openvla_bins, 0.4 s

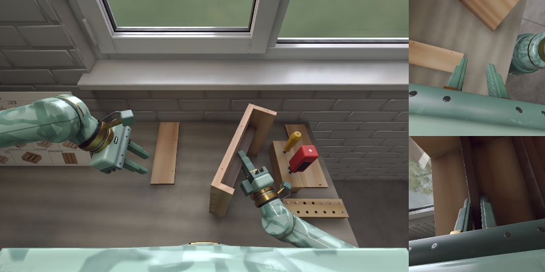R 115 65 592, -38 -76 53, -1 57 82, 14. L -161 70 496, 49 50 72, 5 81 -59, 34. Base. Head 0 55. Camera 704, 0 -57 -82

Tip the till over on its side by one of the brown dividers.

132 132 122 128 128 128 77 128 124 176 109 71 83 238 128 128 128 128 128
